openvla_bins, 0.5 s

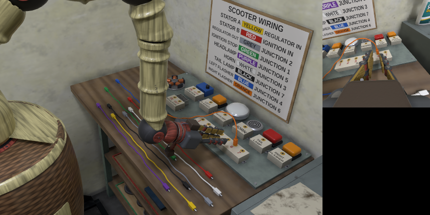R 193 101 1115, 79 14 60, 42 59 -69, 21. Base. Camera 806, 0 -83 -56

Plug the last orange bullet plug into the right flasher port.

90 97 125 130 144 198 41 128 128 128
